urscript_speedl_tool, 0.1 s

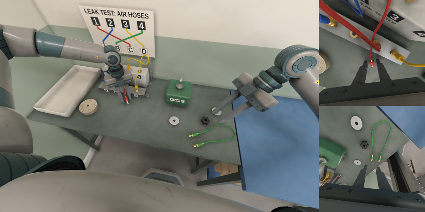R 237 418 247, -47 87 -13, 26 0 -96, 34. L -195 559 447, 4 99 -11, 92 0 38, 34. Camera 1401, 0 82 58, 100 0 0

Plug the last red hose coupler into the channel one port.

speedl(in_tool([0.000, 0.000, 0.000, 0.00, 0.00, 0.00]), a=5) # right
rq_move(187) # right
speedl(in_tool([0.000, 0.000, 0.000, 0.00, 0.00, 0.00]), a=5) # left
rq_move(255) # left
